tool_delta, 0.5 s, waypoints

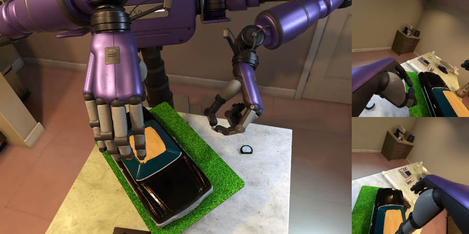R -152 569 491, 0 100 0, 2 0 -100, 168, tips 26 -18 216, 37 182 218, 7 183 219, -22 184 213, -49 181 180. L 61 739 586, -73 52 -45, -58 -12 81, 0, tips 29 -64 196, 32 -95 198, 11 -78 112, -17 -74 100, -38 -72 91. Camera 971, -7 75 66, 100 9 0

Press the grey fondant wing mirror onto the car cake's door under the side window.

R500500501 L525502572498515513500t502496498i501504498m500501500r500500499l501500500
